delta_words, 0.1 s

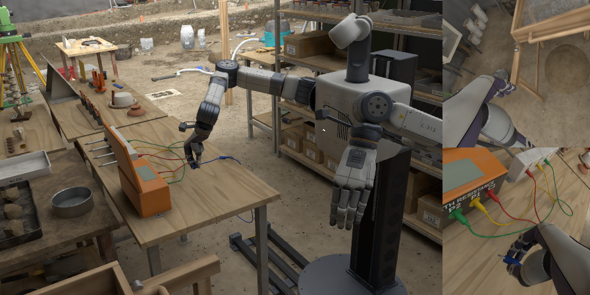R -145 711 1410, 7 98 -19, -65 19 74, 8, tips 14 34 124, 25 56 125, 6 58 125, -11 42 56, -22 42 51. L 237 526 800, 1 99 16, 49 -15 86, 96, tips 15 12 123, 21 -106 124, 4 -106 125, -13 -107 122, -28 -104 102. Base. Camera 1600, -3 42 91, 100 7 0

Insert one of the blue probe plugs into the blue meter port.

R left 10 down 15 near 39 tipnear 2 cw 8 tipright 1 close 8t505528488i496486495m499488494r500500500l500500500 L right 0 tipaway 0 B500500500
